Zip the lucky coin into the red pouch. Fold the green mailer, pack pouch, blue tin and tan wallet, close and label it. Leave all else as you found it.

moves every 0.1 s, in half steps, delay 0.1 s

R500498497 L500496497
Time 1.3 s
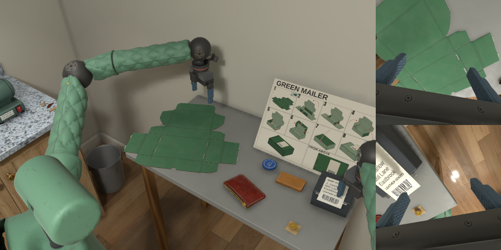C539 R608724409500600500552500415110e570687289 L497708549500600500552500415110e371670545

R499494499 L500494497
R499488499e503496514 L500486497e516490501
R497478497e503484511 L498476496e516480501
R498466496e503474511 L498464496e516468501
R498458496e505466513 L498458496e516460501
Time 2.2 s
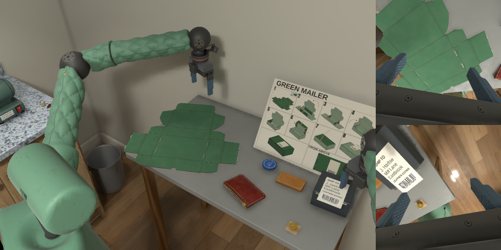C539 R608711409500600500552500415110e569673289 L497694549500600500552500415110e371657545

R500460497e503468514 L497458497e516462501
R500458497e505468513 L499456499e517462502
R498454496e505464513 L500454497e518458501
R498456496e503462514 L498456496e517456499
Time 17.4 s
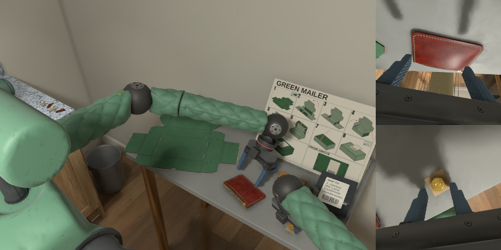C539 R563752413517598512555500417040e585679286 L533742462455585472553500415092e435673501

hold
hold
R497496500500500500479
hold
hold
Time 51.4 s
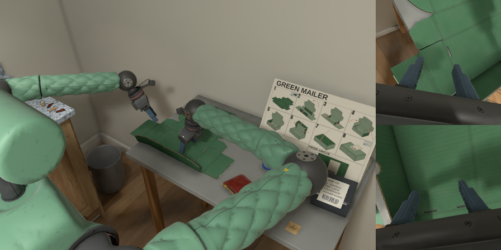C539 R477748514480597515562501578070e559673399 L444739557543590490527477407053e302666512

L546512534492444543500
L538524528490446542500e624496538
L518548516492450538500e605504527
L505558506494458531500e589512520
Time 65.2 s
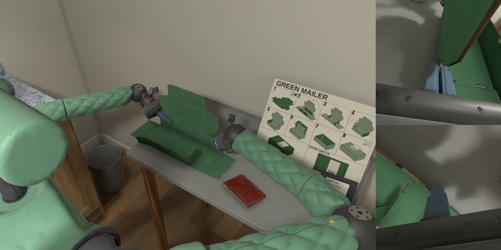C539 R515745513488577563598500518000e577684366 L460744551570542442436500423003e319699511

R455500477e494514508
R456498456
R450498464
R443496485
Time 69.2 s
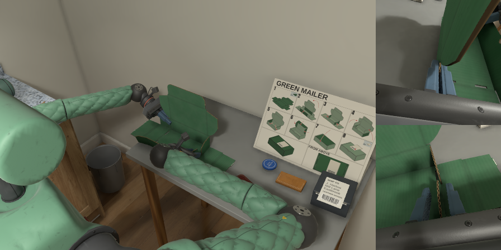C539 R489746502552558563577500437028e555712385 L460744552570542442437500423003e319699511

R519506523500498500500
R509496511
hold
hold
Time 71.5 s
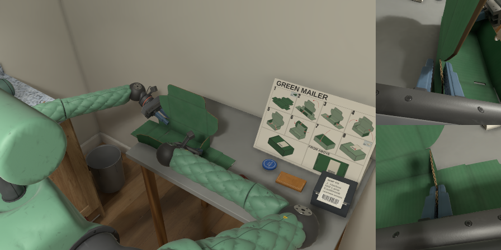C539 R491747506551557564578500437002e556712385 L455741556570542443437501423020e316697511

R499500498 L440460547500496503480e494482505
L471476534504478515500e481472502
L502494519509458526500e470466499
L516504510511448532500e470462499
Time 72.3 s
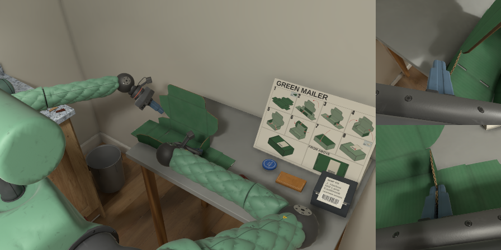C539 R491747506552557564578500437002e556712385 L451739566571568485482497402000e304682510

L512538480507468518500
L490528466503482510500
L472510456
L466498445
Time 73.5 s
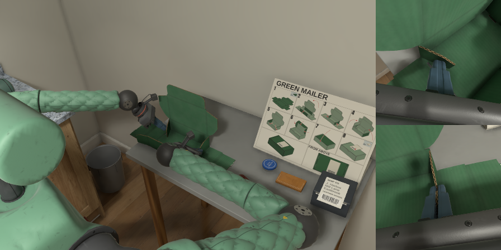C539 R491747506551557564578500437002e556712385 L455745543564576501502500400000e299677509

L539496497
L531496503
L522496505
L511496501
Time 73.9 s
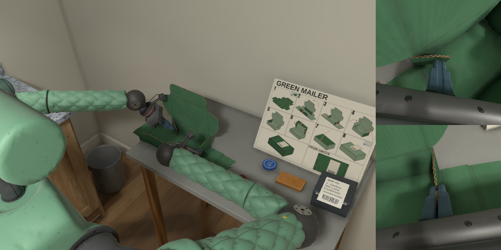C539 R491747506552557564578500437002e555712385 L463745543564577501502500400000e306680512

L499496498
L478496492
L458496490
L448496499e466488487
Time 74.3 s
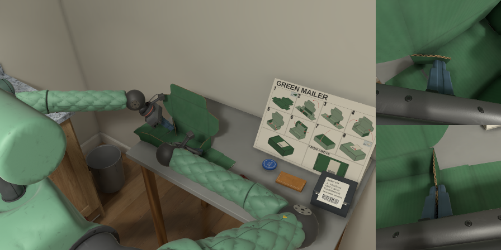C539 R491747506552557564578500437002e555712386 L459745542564576501502500400000e303679510

L448496512e473488489
L457496523
L466498528
L483498517
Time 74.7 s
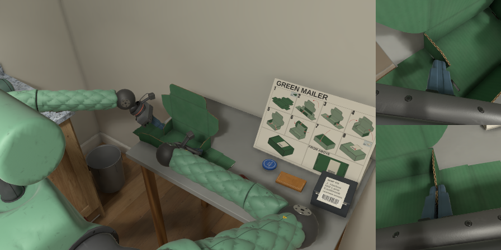C539 R491747506552557564578500437002e556712385 L450745546565576501502500400000e297676508

hold
hold
hold
L481478492507518518500
L462458485512534534500
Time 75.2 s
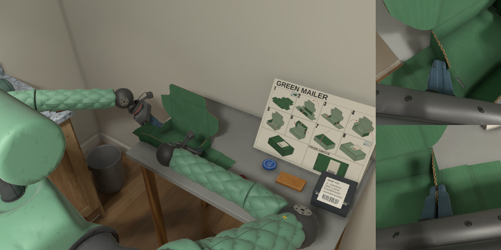C539 R491747506552557564578500437002e556712385 L448745547564577501501500400000e296675508

L450450477514542543500
L443460469514544545500
L441468466514544545500
L441474460516544544500e521478513
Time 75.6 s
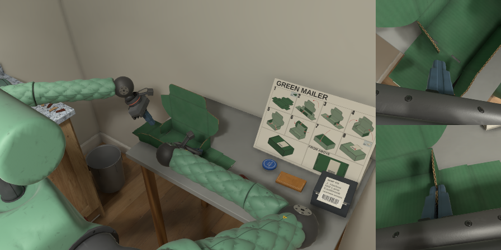C539 R491747506552557564578500437002e556712385 L437737543537593494470506405000e297669509

L443484456516544544500e525478515
L446494446514542543500
L447504435509530534500
L451514431507518521500
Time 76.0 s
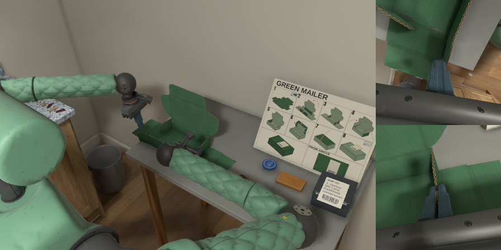C539 R491747506552557564578500437002e556712385 L426735533507600498442503419000e298666510

L469544450503510510500
L492566481501504504520
L521550513
L538518534500500500540
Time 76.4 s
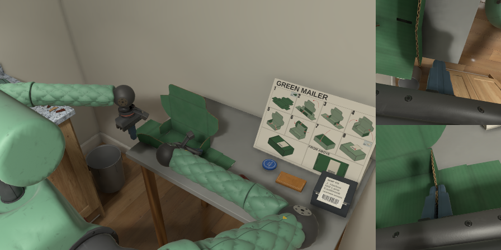C539 R491747506552557564578500437002e556712385 L421745526500600500437500423008e299669510

L545498530500500500500e554504525
L544496516500500500515e552506522
R500500497 L549494496e553512521
L553496482e556514521
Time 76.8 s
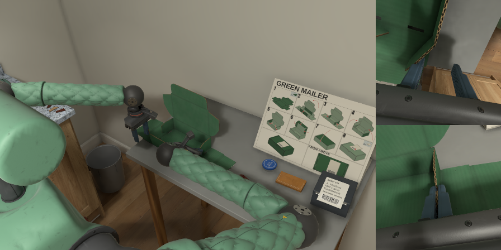C539 R491747506552557564578500437003e555711385 L430746532500600499437500422055e308670514

L557496469
L558496463501500502486
L551496461
L539498463502500499460
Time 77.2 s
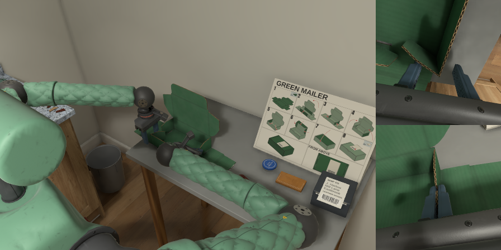C539 R491747506552557564578500437003e556712385 L442746526500600500437500422049e318672518

L518498472500500497460
L502498480
L496500483
L494500484
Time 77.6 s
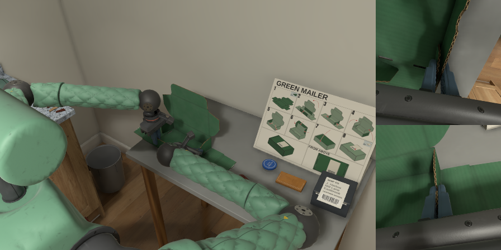C539 R491747506551557564578500438003e556712385 L445746522501600501437501422010e320673518

L497500487
L499500493494502502539
L498498504494502502500
L498498517
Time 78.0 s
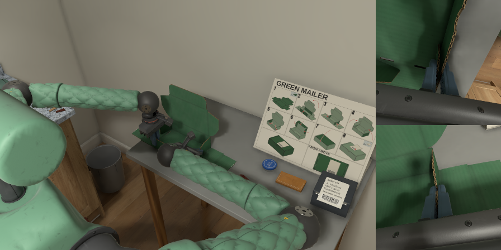C539 R491747505551557564578500438002e556712385 L445746520501600502437502422017e319673518

L496496527
L493492529
L471478537e485484497
L448466548500498500500
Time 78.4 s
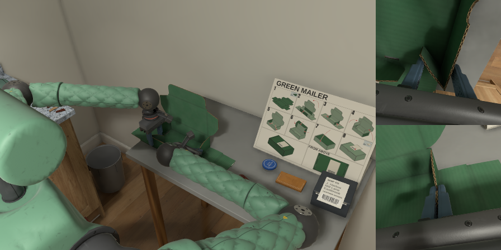C539 R491747506551557564578500437002e556712385 L443746527500600500437500422048e317672517

L445468556500484500500
L456480554498468501503
L470488548497450500500
L481494536497440500504
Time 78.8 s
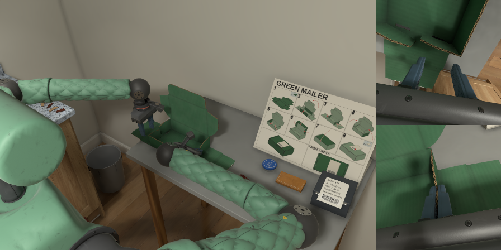C539 R491747506552557564578500437002e556712385 L433741538500600499450499413048e309669515

L484500534497434500500
L487502534496430501500e504500502
R500500497500500500500 L488506533494432499500
L491506533497432500500
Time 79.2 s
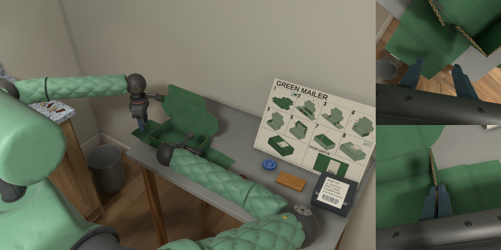C539 R491747506552557564578500437002e556712385 L430741546502600496497496400052e308669514

L491510533497432500500
L492510535497432500500
L493512532496434498500
L494514531496434498500e514510504
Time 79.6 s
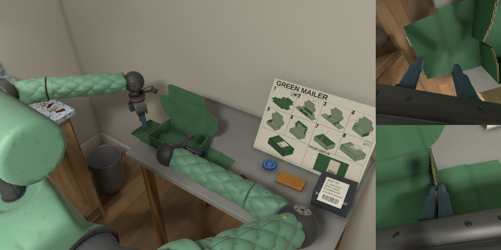C539 R491747506551557564578500437002e556712385 L428744553504600495540494409052e307671514

L495528525497440500500
L497538518498450501500
L499528508498472501500
L500508503
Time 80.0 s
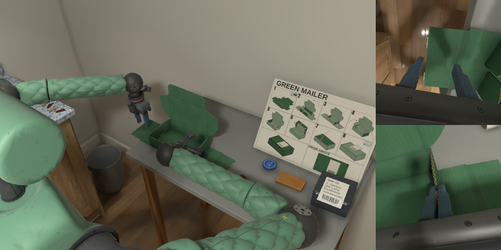C539 R491747506551557564578500437002e556712385 L427751559507600494577491436052e308673514

hold
L499496496502500499500
hold
hold
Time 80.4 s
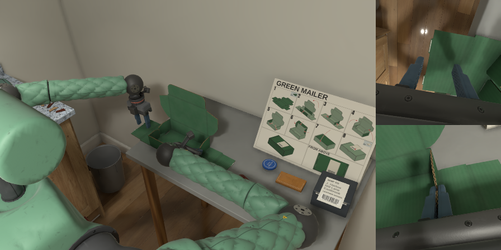C539 R491747506551557564578500437002e556712385 L427751559507600494578491437052e308673514

L506506498500502500500
L510512497
L512510493500502500500
L512500490
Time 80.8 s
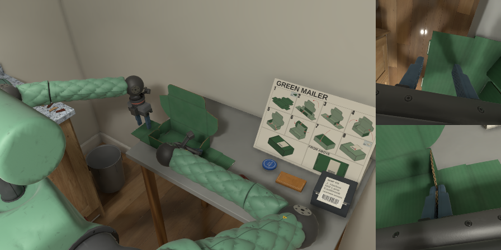C539 R491747506551557564578500437002e556712385 L428753559507600494577491437052e309674514

L510488490
L506478492
L508472491
L510470490
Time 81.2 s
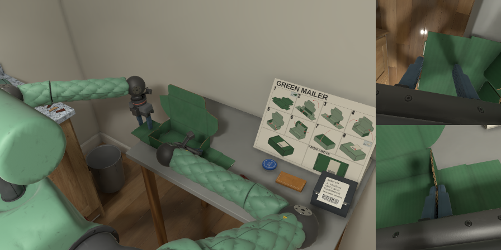C539 R491747506551557564578500437002e556712385 L429752558507600495577491437053e309674514

L513468487
L516466484
L520468481e520494509
L522470479
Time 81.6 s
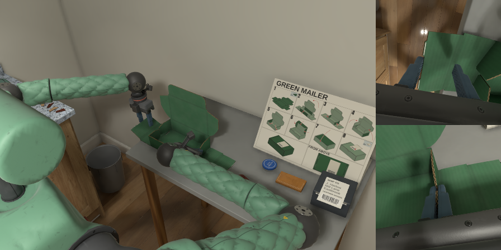C539 R491747505551557564578500438002e556712385 L431745557506600495577492437054e310672515

L523474478
L523480478
L522484479
L514486486496500495487
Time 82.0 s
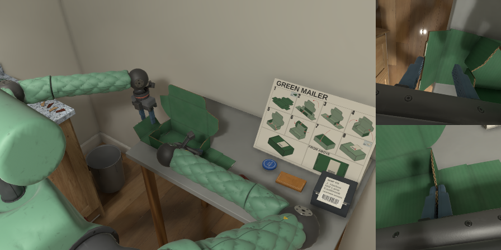C539 R491747505551557564578500438002e556712385 L435741554506600495577492437053e312671516

L496478501481500477500
L470470520462500456482
L443486541452500444500
L435512550449500438500
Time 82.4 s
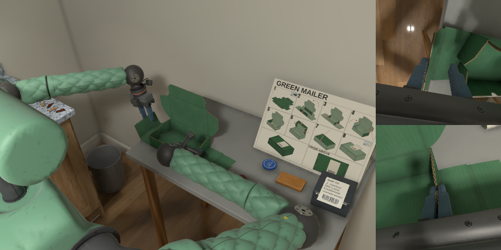C539 R491747506551557564578500437002e555712385 L432737556526594477572466440035e302673511

L446536544449500435500e474548478
L466542528453498440500
L487524513472498463500
L497508503
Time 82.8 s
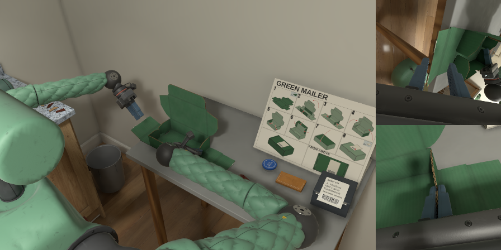C539 R491747506552557564578500437002e556712385 L423745564560562450548422460035e298682507

hold
hold
hold
hold
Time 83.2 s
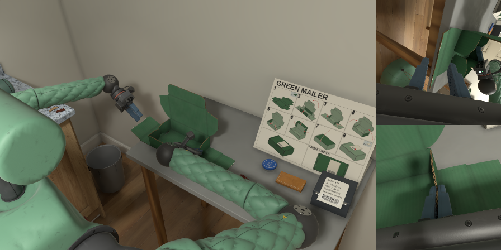C539 R491747506551557564578500437002e556712385 L422745564562560449546420462035e298682507

L510510487497500497500
L522520477496500495500
L531516469496500495500
L531502472499500498494
